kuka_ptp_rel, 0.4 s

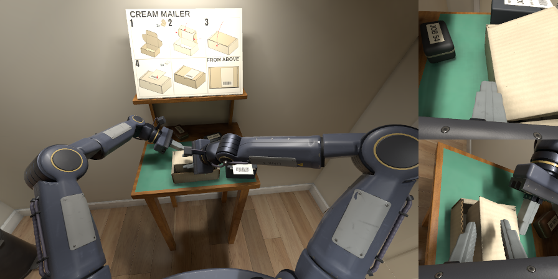R joints 18 33 55 112 119 -22 -31, 480 38 117, 45 60 -66, 82 2 58, 32. L joints 12 56 22 59 19 73 79, 600 57 62, -10 -83 -55, -99 13 -1, 0. Torso joints 435. Camera 56 -8 596, 74 -7 -66, -9 -100 0

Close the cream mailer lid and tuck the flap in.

R: PTP_REL {A1 -1.52, A2 -1.79, A3 -3.12, A4 3.21, A5 -3.32, A6 3.63, A7 4.36}
R: GRIP(35.0)
L: PTP_REL {A1 0.02, A2 -0.09, A3 0.01, A4 0.14, A5 0.01, A6 -0.07, A7 -0.03}
